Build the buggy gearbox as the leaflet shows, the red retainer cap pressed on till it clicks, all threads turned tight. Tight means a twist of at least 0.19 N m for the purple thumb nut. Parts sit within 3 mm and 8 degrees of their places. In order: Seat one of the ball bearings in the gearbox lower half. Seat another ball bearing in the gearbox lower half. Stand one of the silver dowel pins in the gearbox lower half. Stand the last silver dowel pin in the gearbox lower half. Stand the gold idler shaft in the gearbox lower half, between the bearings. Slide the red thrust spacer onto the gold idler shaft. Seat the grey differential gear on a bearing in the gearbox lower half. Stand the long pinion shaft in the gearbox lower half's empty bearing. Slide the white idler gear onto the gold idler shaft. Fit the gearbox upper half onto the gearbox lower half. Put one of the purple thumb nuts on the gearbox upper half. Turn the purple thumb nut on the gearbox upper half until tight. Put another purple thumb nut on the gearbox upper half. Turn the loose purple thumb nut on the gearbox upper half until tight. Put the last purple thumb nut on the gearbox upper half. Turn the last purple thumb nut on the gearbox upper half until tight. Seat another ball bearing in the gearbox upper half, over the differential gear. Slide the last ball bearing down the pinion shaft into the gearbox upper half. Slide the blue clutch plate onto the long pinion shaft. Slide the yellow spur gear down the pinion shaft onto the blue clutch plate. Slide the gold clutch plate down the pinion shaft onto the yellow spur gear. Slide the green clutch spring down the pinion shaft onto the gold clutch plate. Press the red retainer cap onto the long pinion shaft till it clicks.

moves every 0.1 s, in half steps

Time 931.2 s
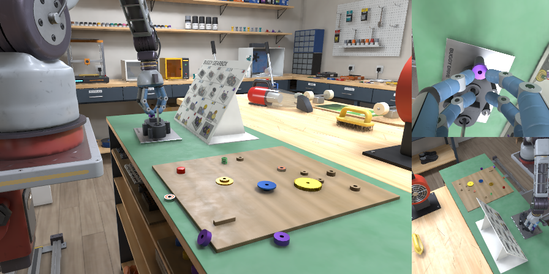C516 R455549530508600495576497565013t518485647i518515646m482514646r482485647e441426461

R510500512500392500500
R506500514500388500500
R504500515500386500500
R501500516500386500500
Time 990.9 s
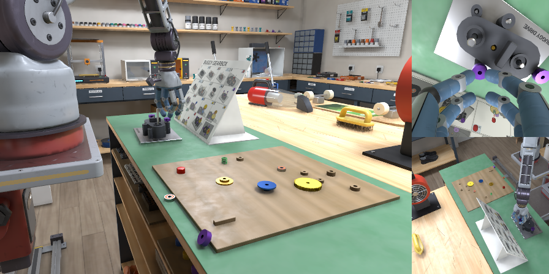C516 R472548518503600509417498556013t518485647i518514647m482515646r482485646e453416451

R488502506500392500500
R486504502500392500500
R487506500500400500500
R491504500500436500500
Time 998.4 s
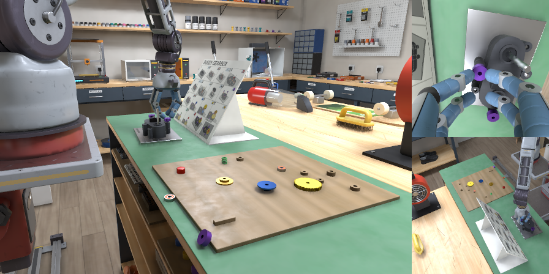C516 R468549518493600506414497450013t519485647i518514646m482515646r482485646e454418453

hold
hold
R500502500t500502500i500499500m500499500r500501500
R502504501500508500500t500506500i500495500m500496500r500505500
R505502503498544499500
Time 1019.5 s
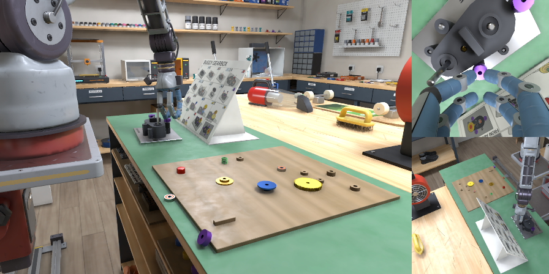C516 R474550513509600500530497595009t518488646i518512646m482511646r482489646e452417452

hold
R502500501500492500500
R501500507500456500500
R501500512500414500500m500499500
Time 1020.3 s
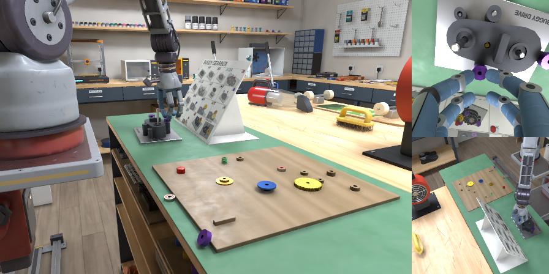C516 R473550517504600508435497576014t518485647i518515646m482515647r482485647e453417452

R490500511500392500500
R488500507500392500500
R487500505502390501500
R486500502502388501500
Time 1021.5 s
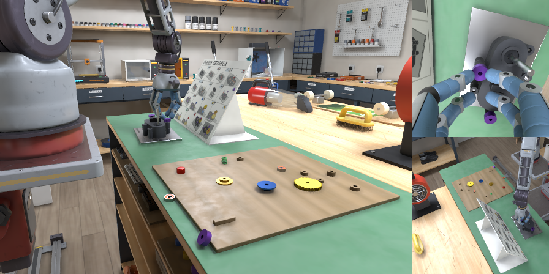C516 R468550518493600506416497446014t518485647i518515646m482515647r482485647e454419453

R504502502500546500500t500501500r500505500
R512502503500588500500t500499500i500495500m500495500r500505500
R514502503500608500500i500495500m500495500r500505500
R515504501500614500500i500495500m500495500r500505500
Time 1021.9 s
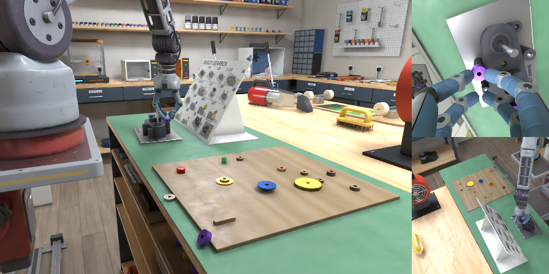C516 R470550519497600508400497504012t519484646i518512647m482509647r482491647e453418453

R517504497500612500500i500494500m500495500r500505500
R516504494500610500500i500494500m500496500r500504500
R513504491501608498500i500493499
R512506488499608497500i500494499r500502499
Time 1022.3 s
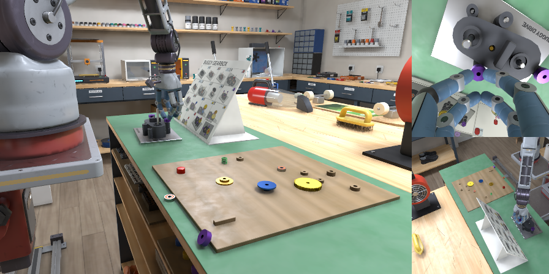C516 R472550518504600508432497574011t519484646i518511648m482507648r482493648e453417452

R511506486498610499500t500506498i500488495m500489495r500511495
R508506484498612499500t500513495i500478489m500479489r500521489
R504506482498614499500t500518492i500471483m500472483r500528483
R501506480498612499500i500471484r500527484
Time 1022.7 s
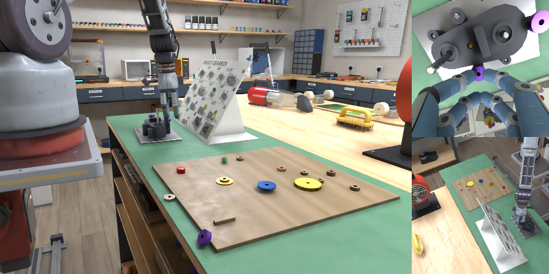C516 R474550515508600503506497600008t519487646i518511648m482505647r482495647e452417452

R501506485498578499500
R500506491498534499500
hold
hold
R500502496m500474484
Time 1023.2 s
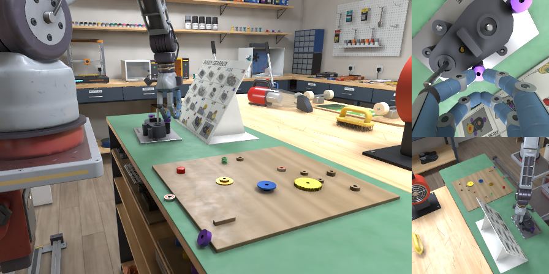C516 R474550514508600501531497595008t519487646i518511648m482505647r482495647e452417453

R500498496498492499500t499513494i500476487m500479488r500520488
R501498503498456499500t499505498i500490494m500494495r500506495
R501498507498416499500t499499500i500501498m500507499r500493499
R499498511498396499500t500493503i500504499m500510500r500491500
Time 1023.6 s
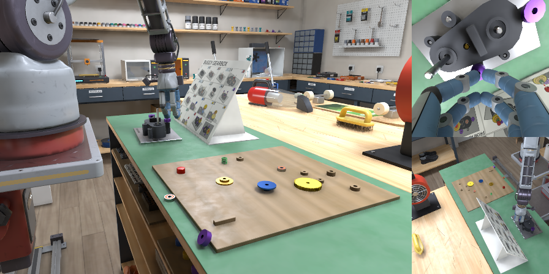C516 R474550515508600502502497600000t518492644i518508645m482506646r482493645e452417452

R496498513500392500500i500508501
R495500515502392501500i500505501
R494500513502390501500
R490500511500390500500
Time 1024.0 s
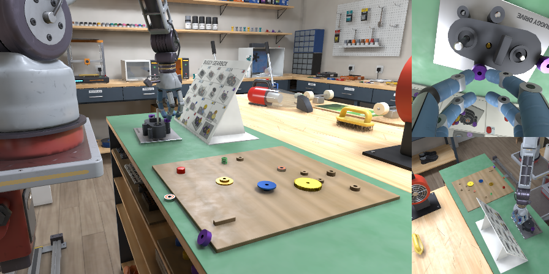C516 R473550518504600508430497572014t518485647i518515646m482515647r482486646e453417452

R487500509500392500500
R486500506502392501500
R486500502502392501500
R485504499500392500500
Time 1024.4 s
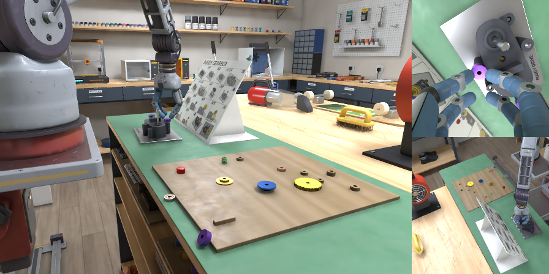C516 R470550519497600509400497502014t518485647i518515646m482515647r482486646e453417452

R486506497500398500500
R492504498500434500500
hold
R500502500500496500500
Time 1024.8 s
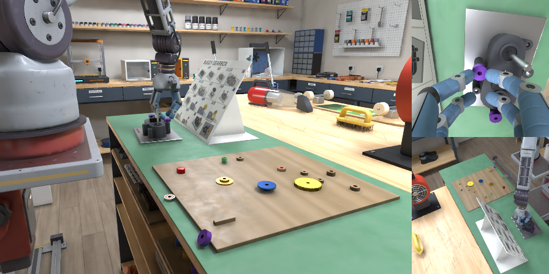C516 R468550519494600506411497455013t519485647i518515646m482515647r482486646e454418453

R500502500
Rt500502500i500499500m500498500r500501500
Rt500505500i500496500m500495500r500504500
R500504500500508500500
R504504500500544500500t500505500i500495500m500495500r500504500
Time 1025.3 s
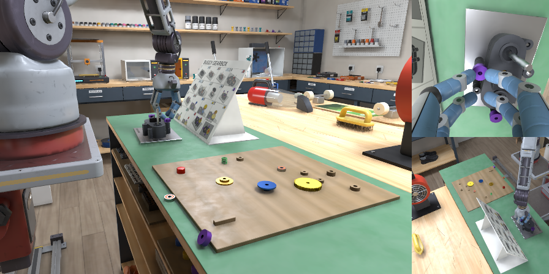C516 R468550519494600507410498457011t519487647i518514647m482512647r482488646e454418453

R510504503500582500500t500506499i500499500m500495500r500504500
R513506500500604500500t500506499m500495500r500504500
R514506498500610500500t500501499i500500499m500495500r500504500
R512506494500610500500r500505500
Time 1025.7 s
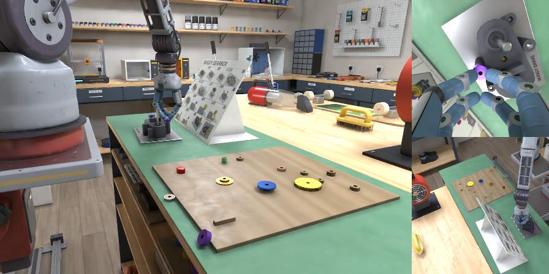C516 R471550519499600509401498512008t518490647i518514647m482507647r482492646e453418452

R511506492502610501500t500507497i500489496m500491496r500508496
R510506489502610501500t500514494i500480492m500482490r500517491
R508506488500610500500t500520490i500472486m500475484r500524485
R506506487500610500500
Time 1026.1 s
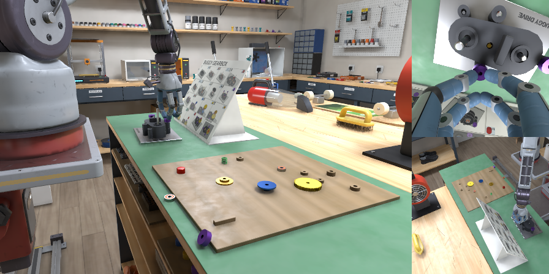C516 R474550517506600507446497584008t518489646i518514647m482505646r482494646e453417452

R503506486500610500500
R501506485500610500500m500477486
R498506486498602499500
R498506490498566499500
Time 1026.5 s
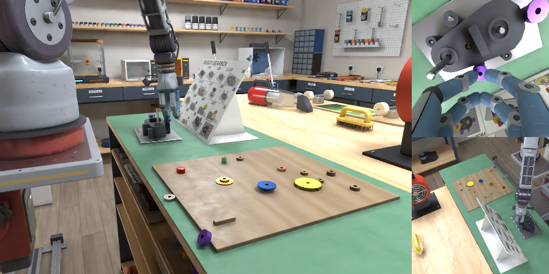C516 R474550514508600502510497599008t517489646i518514647m482504646r482494645e452417453

R499506497500528500500
hold
R500506500
R500504500i500473486r500522487
R500500500t501514494i500479491m500484491r500515492
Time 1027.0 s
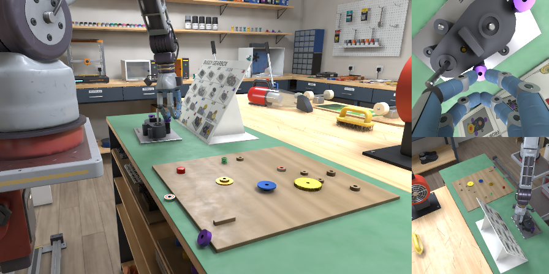C516 R474550513508600500530497595008t517489646i518514647m482504646r482494645e452417453

R500498500498492499500t501504498i500491497m500499498r500502498
R501496507498454499500t501497500i500500499m500509501r500492501
R501498512500414500500t501495500i500501500m500510501r500491501
R499498515502392501500t501495500
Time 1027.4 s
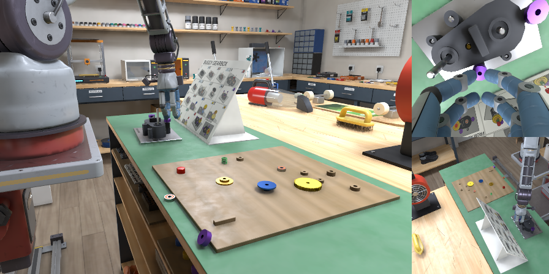C516 R474550515508600502499498600010t518487646i518513646m482511646r482489646e452417452

R497500514502386501500
R493500514500388500500t500499500i500501500
R491500514500390500500t500501500
R490500511502390501500
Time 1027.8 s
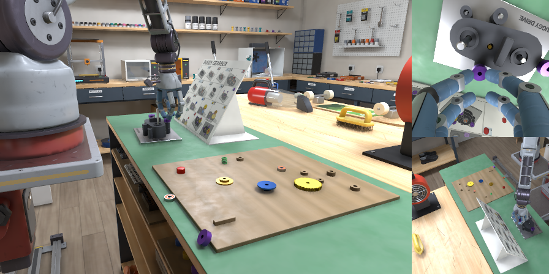C516 R473550517505600507435498576014t519484646i518515647m482515647r482485646e453417452

R488500507502390501500
R485500504502390501500
R485500504500388500500
R485502499500386500500
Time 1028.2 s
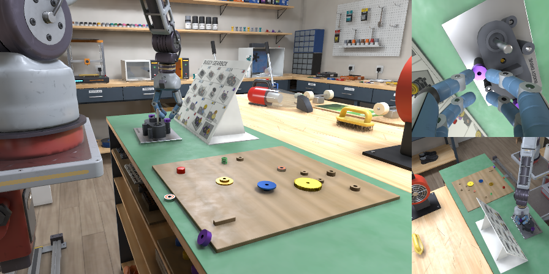C516 R470550519497600508400497496013t519485646i518515647m482515647r482485646e453418452

R484506497502388501500
R491504496502424501500
R496502498500466500500
hold
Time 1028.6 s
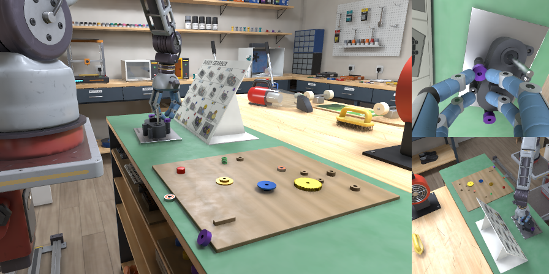C516 R467550518493600506417497445013t519486646i518515647m482515647r482485646e454418453

hold
R502504501i500499500m500499500r500501500
R502504501500508500500t499504500i500496500m500495500r500504500
R507504503500546500500i500495500r500505500
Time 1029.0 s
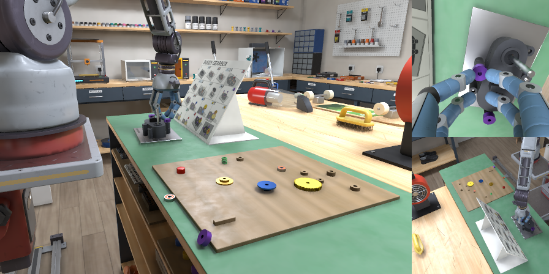C516 R468551518493600506416497445012t519486646i518515647m482514647r482486647e454419453

R512504503500588500500t500504500m500495500r500505500
R514504503500610500500t500505500i500494500m500494500r500505500
R515506501500616500500t500505500i500493499m500495500r500505500
R515506496500614500500t501500500i500493499m500495500r500505500
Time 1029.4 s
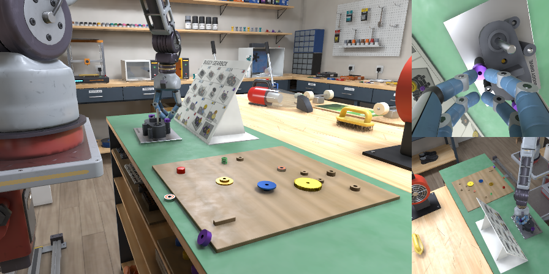C516 R470550519498600509401497512007t518489647i518513648m482507647r482492647e453418453

R514508494500612500500i500495499r500504500
R513508491500610500500t500508497i500488495m500491495r500509496
R511508487500610500500t500515494i500479490m500481490r500518490
R507506486498612499500t500521490i500472484m500474484r500525484
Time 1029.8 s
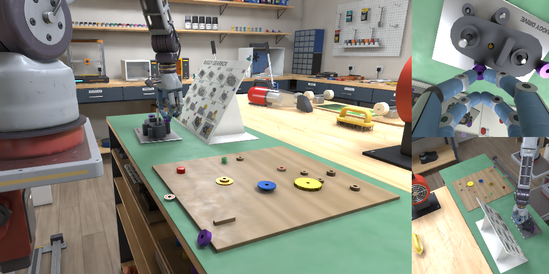C516 R473550517504600507439497579006t518489647i518512647m482505646r482494646e453417452

R505506485498614499500r500524485
R502506483499616497500r500523486
R500506482499614497500
R499506488500578500500
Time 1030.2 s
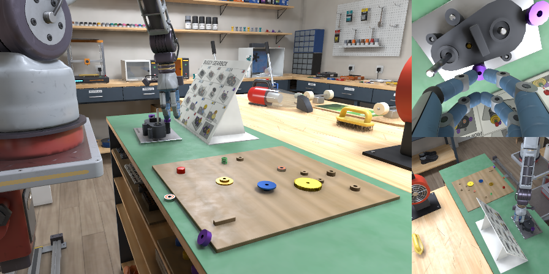C516 R474550514509600502506497600006t518489647i518512647m482505646r482495646e452417453

R498506495500534500500
R499506497
hold
Rt501520490
R500502500t501516492i500477488m500481489r500518490
R500498500498498499500t501506496i500489494m500495496r500504496
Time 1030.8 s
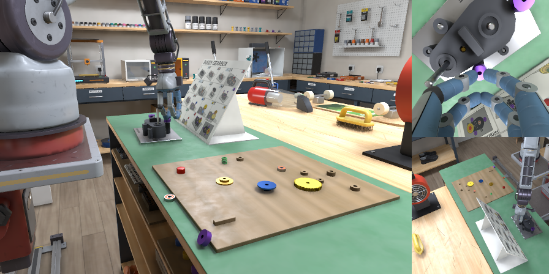C516 R474550513508600500530497595006t518489647i518512647m482505646r482495646e452417453

R500498504498464499500t501498499i500501499m500507500r500493500
R502498510500422500500t501496500i500503499m500510501r500491501
R500498513502396501500t500495500
R497498514502390501500i500503500
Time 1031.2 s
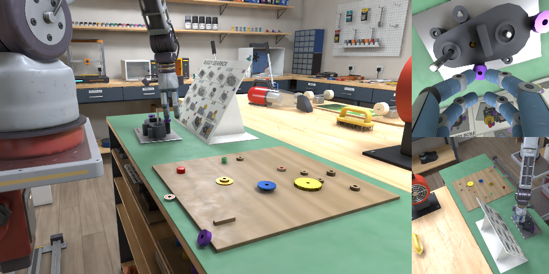C516 R474550515508600504484497599012t519486646i518514646m482513646r482487646e452417452

R493498514500390500500t500499500i500501500
R491500514500390500500
R490500511502390501500
R488500510502390501500
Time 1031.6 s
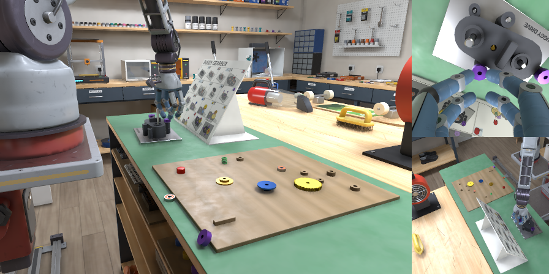C516 R472550518502600508418497558014t519485646i518515647m482515647r482486647e453417452

R486500506500388500500
R485502504500388500500
R485502499502388501500
R487504496502390501500
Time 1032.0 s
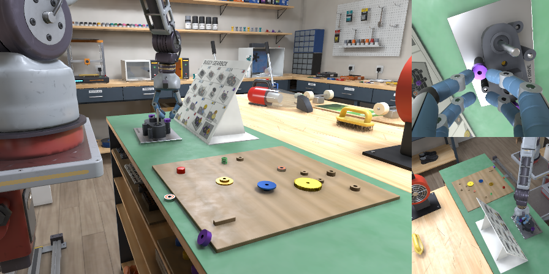C516 R469550519496600508402497481014t519485646i518515647m482515647r482486647e454418453

R490506497500420500500
R496504498500462500500
hold
hold
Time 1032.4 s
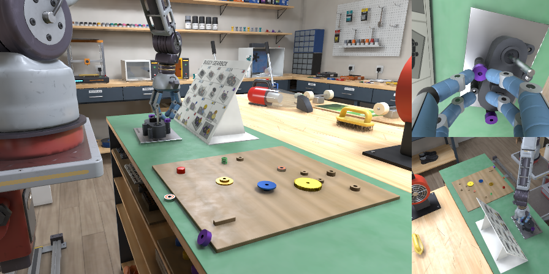C516 R468551518493600506415497447014t519485646i518515646m482515647r482486647e454419453

Rm500499500r500501500
Ri500496500m500496500r500504500
Ri500495500m500495500r500505500
Rm500495500r500505500
R500502500i500494500m500494500r500505500
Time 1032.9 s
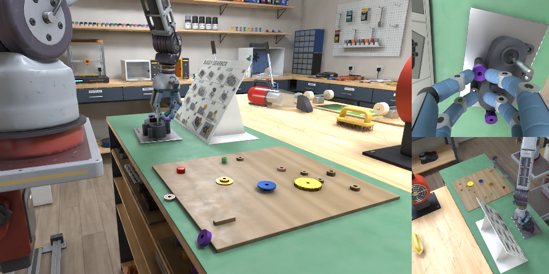C516 R468551518493600506415497447013t519485646i518514647m482511647r482490647e454419453

Ri500494499m500495500r500505500
Ri500493499m500495500r500505500
Ri500492499
hold
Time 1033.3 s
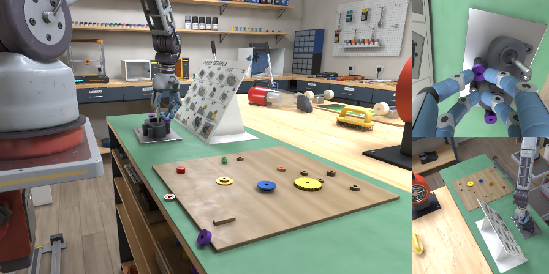C516 R467550518493600506415497448012t519485647i518512648m482507648r482493648e454419453

Ri500492499
Rt500507497i500487494m500488494r500512494
Rt500517493i500473485m500474485r500526485
R501506503501502498500t500524487i500461474m500463474r500537474
R507504503501532498500t500524487i500461474m500462473r500537473
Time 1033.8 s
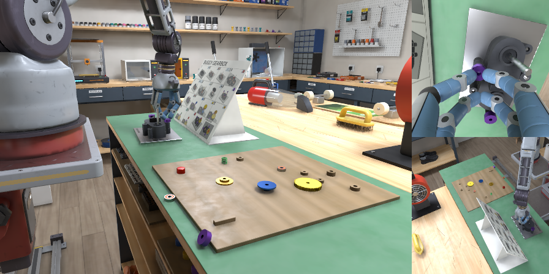C516 R467550518493600505415497448007t519488645i518511647m482505647r482495646e453418453

R513504506500576500500
R518504504502604501500m500463474
R518506500501612498500
R517506497501612498500
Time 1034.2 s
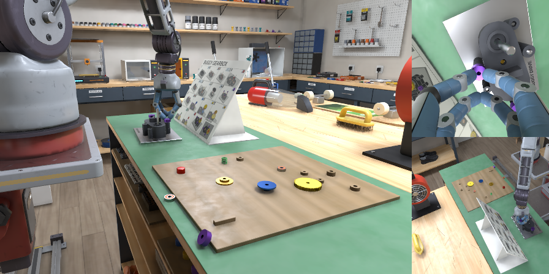C516 R470550519498600509401497510007t519488645i518511647m482505647r482496646e453418453

R516506494500612500500
R516506490500612500500
R513506486498610499500
R510506485498610499500
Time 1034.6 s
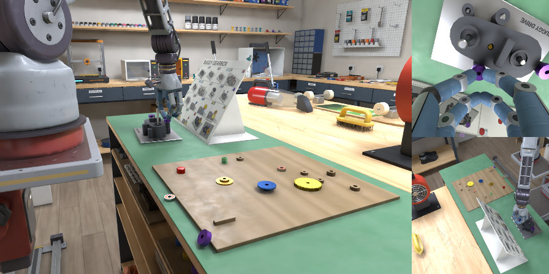C516 R473550518504600508438496578006t519488645i518511647m482505647r482496646e453417452

R506506483498610499500
R504506482498612499500
R501506480496612498500
R499506484496586498500
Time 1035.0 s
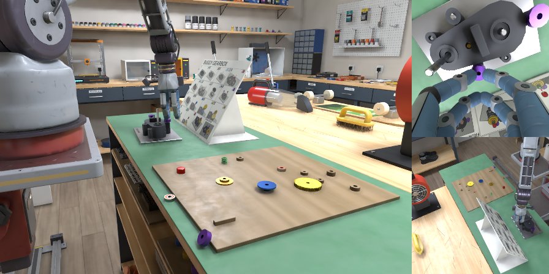C516 R474550514508600502513497599007t519488645i518511647m482505647r482496646e452417453

R498506490498542499500
hold
hold
R499502497i500462475m500464475r500536475
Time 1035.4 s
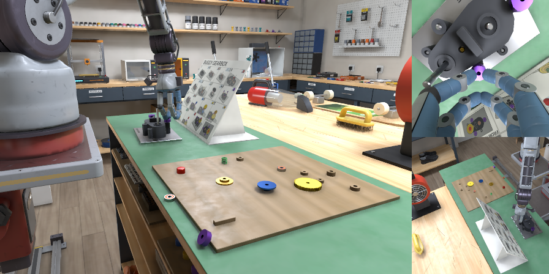C516 R474550514509600501531496595006t519488645i518511647m482505647r482496646e452417453

R500498500498492499500t499517492i500472483m500475484r500525484
R500498504498452499500t499505498i500490494m500495495r500505495
R500498509498408499500t499498501i500503499m500509500r500491500
R498498513500388500500t500497501i500505499m500510500r500490500
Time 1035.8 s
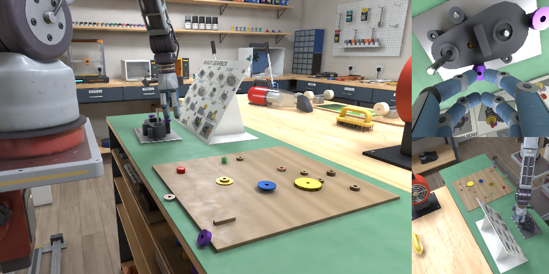C516 R474550515508600504488497599009t518488646i518513647m482509646r482492645e452417452

R496498513500388500500t500495501m500508501
R494498513500390500500t500498501i500503500r500495501
R491498514500390500500i500501500
R490500511502390501500
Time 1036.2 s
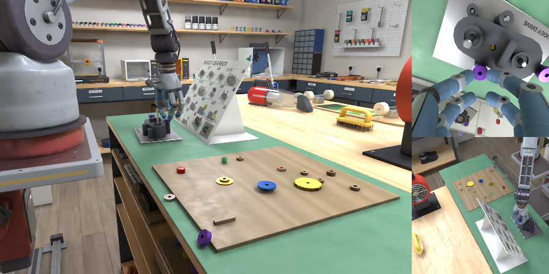C516 R473550518504600508427497568015t518485647i518516646m482515646r482485646e453417452

R487500509502390501500i500499500
R487502505500390500500
R486504502500388500500
R487506500500404500500
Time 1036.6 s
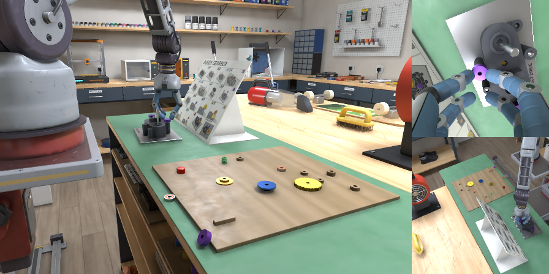C516 R469551519496600508401497486014t518485647i518515646m482515646r482485647e454418453

R491504500500444500500
hold
hold
Rt500502499r500501500
Rt500505499i500496500m500496500r500505500
